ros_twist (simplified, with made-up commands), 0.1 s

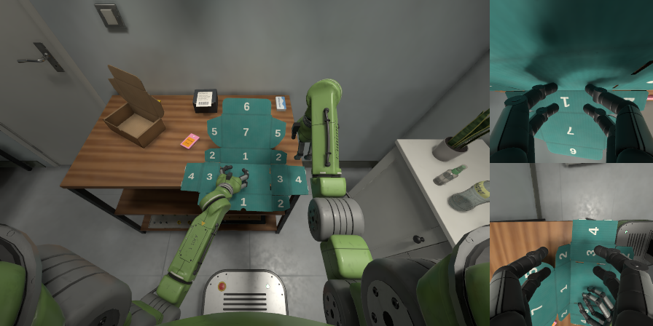R 565 -205 966, 13 0 -99, -99 -1 -13, 70, tips 18 -43 147, 18 43 147, -18 43 147, -18 -43 146. L 530 36 830, 80 -22 -56, 26 97 -1, 41, tips 18 28 147, 18 -29 147, -18 -28 146, -18 28 147. Base. Head 0 56. Camera 103 -1 1544, 56 0 -83, 0 -100 0

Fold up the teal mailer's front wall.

right_twist: {linear: {x: 0.000, y: 0.000, z: 0.000}, angular: {x: 0.00, y: 0.00, z: 0.00}}
right_gripper: {position: 0.071}
right_thumb: {thumb_x: 0.000, thumb_y: 0.000, thumb_z: 0.000}
right_index: {index_x: 0.000, index_y: 0.000, index_z: 0.000}
right_middle: {middle_x: 0.000, middle_y: 0.000, middle_z: 0.000}
right_ring: {ring_x: 0.000, ring_y: 0.000, ring_z: 0.000}
left_twist: {linear: {x: 0.073, y: -0.009, z: 0.001}, angular: {x: 0.00, y: 0.00, z: 0.00}}
left_gripper: {position: 0.038}
left_thumb: {thumb_x: 0.000, thumb_y: 0.000, thumb_z: 0.000}
left_index: {index_x: 0.000, index_y: 0.000, index_z: 0.000}
left_middle: {middle_x: 0.000, middle_y: 0.000, middle_z: 0.000}
left_ring: {ring_x: 0.000, ring_y: 0.000, ring_z: 0.000}
cmd_vel: {linear: {x: -0.066, y: -0.003}, angular: {z: 0.00}}
head: {pan: 0.00, tilt: 0.00}
